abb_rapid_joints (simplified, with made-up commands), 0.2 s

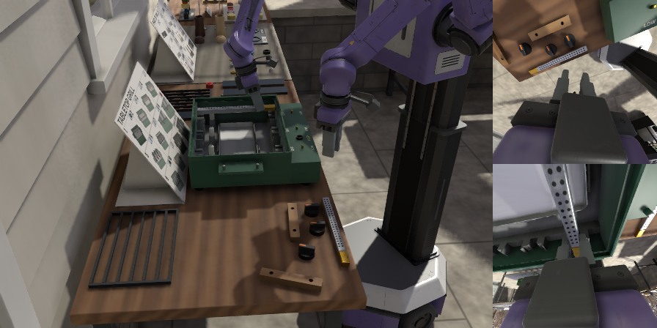R joints 121 28 30 97 -23 -66 71, 461 -194 124, -27 12 -96, -39 -92 0, 20. L joints 144 18 11 107 -18 -50 -21, 490 246 197, 0 0 -100, -84 -54 0, 25. Torso joints 809. Base. Camera 1127 1092 814, -36 -76 -53, -90 44 -2
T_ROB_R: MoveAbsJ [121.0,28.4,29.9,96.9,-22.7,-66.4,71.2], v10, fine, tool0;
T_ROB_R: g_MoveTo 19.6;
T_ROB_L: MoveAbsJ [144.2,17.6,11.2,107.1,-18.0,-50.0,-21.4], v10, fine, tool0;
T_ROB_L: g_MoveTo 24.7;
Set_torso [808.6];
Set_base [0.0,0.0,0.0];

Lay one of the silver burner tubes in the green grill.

T_ROB_R: MoveAbsJ [117.2,28.2,30.5,95.4,-25.3,-64.2,70.8], v80, fine, tool0;
T_ROB_R: g_MoveTo 0.2;
T_ROB_L: MoveAbsJ [144.3,17.6,11.2,107.1,-17.9,-50.2,-21.4], v10, fine, tool0;
Set_torso [807.5];
Set_base [-0.2,0.0,0.0];
